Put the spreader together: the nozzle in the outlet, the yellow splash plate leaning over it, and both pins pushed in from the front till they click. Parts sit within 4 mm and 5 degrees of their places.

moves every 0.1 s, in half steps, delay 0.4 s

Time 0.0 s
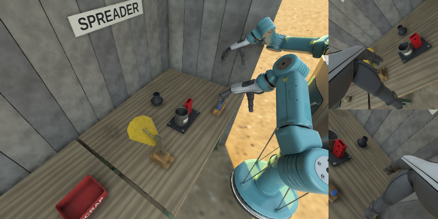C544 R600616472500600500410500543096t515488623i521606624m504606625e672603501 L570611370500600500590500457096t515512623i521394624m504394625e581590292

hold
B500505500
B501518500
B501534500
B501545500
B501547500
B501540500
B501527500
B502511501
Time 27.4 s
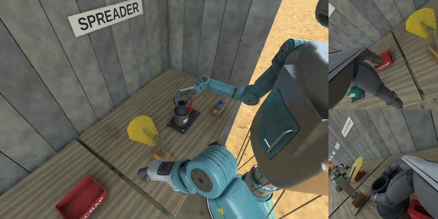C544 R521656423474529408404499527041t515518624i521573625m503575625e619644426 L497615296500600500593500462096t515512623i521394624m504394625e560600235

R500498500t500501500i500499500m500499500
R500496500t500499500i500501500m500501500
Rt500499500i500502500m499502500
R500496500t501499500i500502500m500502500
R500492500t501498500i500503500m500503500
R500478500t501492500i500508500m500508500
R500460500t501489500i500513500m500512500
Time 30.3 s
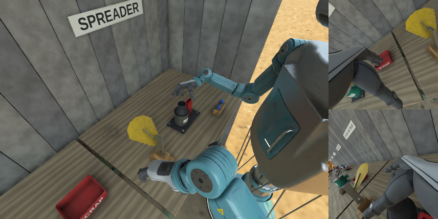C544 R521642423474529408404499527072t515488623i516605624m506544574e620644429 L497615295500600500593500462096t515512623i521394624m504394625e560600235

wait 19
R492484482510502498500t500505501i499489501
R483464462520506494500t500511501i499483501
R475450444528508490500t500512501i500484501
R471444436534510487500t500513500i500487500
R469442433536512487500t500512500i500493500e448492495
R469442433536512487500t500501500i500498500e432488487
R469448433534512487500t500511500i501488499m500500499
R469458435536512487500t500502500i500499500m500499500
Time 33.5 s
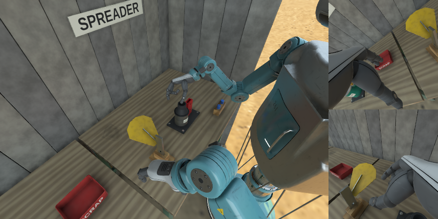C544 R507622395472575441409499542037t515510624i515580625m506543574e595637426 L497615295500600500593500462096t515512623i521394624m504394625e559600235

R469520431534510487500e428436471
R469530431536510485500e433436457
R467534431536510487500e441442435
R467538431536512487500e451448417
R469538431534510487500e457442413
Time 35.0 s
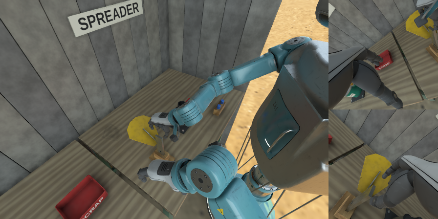C544 R490638359488599508419485557037t515511624i515582625m506543575e560603399 L497615295500600500593500462096t515512623i521394624m504394625e559600235

R500540500t501512498i501488498m500500499e498496504
R500534500t500495501i500506501m500500502e498496502
R500520500e500498502
Rt500493501i500507501
Rt500497500i500502500
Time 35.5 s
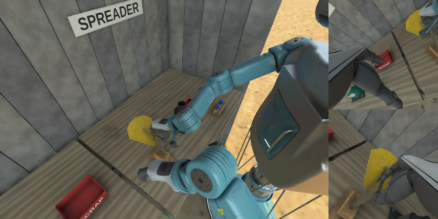C544 R490649359488599508419486557023t515520624i515574625m506543573e560603400 L497615295500600500593500462096t515512623i521394624m504394625e559600235

hold
Rt500505500i500497500
Rt500506500i500495500
hold
Rt500505500i500496500
Rt500504500i500496500
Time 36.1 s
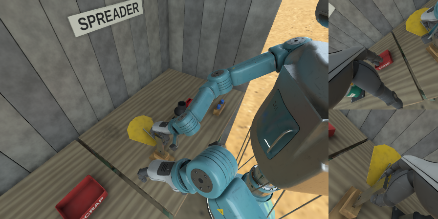C544 R490651359488599508419486557030t515516624i515578625m506543575e560602400 L497615295500600500593500462096t515512623i521394624m504394625e559600235

Rt500499500i500496500
Rt500507498i500494499m500500499
Rt502525493i503477494m500500497
Rt504541484i505463485
Rt505544480i506459480m500500497
Rt505544480i506458480m500500497
R500498500500500500500m500500497
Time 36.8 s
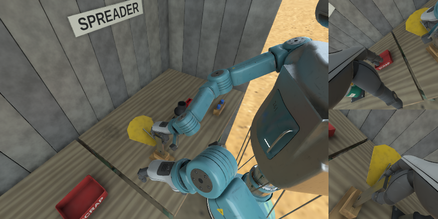C544 R490651359489599508419486557020t515523624i515571625m506543573e560602400 L497615295500600500593500462096t515512623i521394624m504394625e559600235

R500494500m500500497e496490504
R502484498m500500497e494482506
R504472496e492476506
R504452496m500500497e488466508
R504436496e488464510
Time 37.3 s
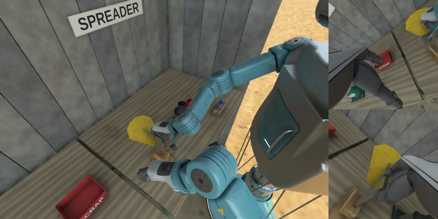C544 R490651359489599508419487557018t515525624i515571625m506544569e559602400 L497615295500600500593500462096t515512623i521394624m504394625e559600235

R504424500m500500497e488462512
R504418504500498500500
R508408516500492502500
R513412534500488506500i507457479m500501499
R517426554500482508500
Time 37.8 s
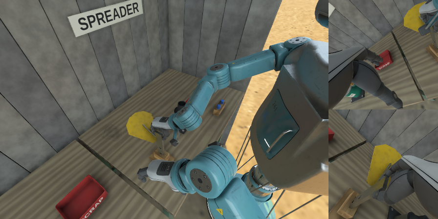C544 R490640359489599508419486557018t515525624i515571625m506544565e557594403 L497615295500600500593500462096t515512623i521394624m504394625e559600235

R523438568502474508500e514480604
R529444580502468508500e526480620
R533448585502466508500e540480625
R535450587502464508500e552482623
R533448585502462508500e564480617
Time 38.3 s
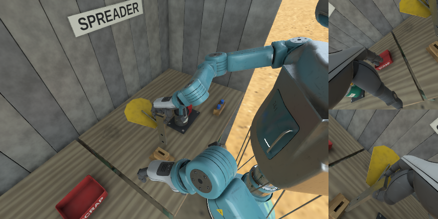C544 R494621369485599505412484545018t516525624i516572626m506545563e557587421 L497615295500600500593500462096t515512623i521394624m504394625e560600235

R533452581504462506500e572480607
R533452579504462506500e578480595
R533456577502462508500e585482587
R533458575500464508500e591482578
R531462573500464508500e593484566
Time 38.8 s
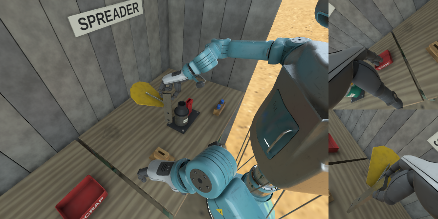C544 R502610390479598501404479516018t515525624i516572626m506545563e568584447 L497615296500600500593500462096t515512623i521394624m504394625e559600235

R531466573500462508500e593486556
R533474573498462508500e595488548
R533480571498462510500e589492537
R535486571496464512500e586494529
R539496569496464512500e584494523
